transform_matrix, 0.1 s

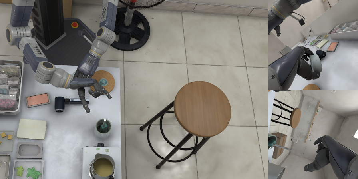R 607 -329 290, 94 -15 -31, 20 98 10, 59, tips 15 -4 124, 15 97 125, 6 43 74, -10 40 66, -22 39 60. L 415 -253 98, 2 -39 -92, -30 88 -38, 62, tips 15 -10 125, 21 -87 125, 4 -87 125, -12 -81 122, -28 -83 109. Camera 873 -707 1560, -15 38 -91, 72 68 16
right matrix: -0.289 0.195 0.937 0.607 0.159 0.975 -0.154 -0.329 -0.944 0.104 -0.313 0.290; gripper: 0.059; thumb: 0.015 -0.004 0.124; index: 0.015 0.097 0.125; middle: 0.006 0.043 0.074; ring: -0.010 0.040 0.066; little: -0.022 0.039 0.060
left matrix: -0.955 -0.296 0.018 0.415 -0.279 0.876 -0.393 -0.253 0.100 -0.380 -0.919 0.098; gripper: 0.062; thumb: 0.015 -0.010 0.125; index: 0.021 -0.087 0.125; middle: 0.004 -0.087 0.125; ring: -0.012 -0.081 0.122; little: -0.028 -0.083 0.109

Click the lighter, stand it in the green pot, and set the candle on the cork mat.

right thumb: 0.016 -0.004 0.124; little: -0.021 0.039 0.060
left matrix: -0.976 -0.179 0.124 0.407 -0.213 0.905 -0.369 -0.264 -0.046 -0.386 -0.921 0.097; gripper: 0.047; thumb: 0.016 -0.033 0.122; index: 0.021 -0.073 0.125; middle: 0.004 -0.077 0.124
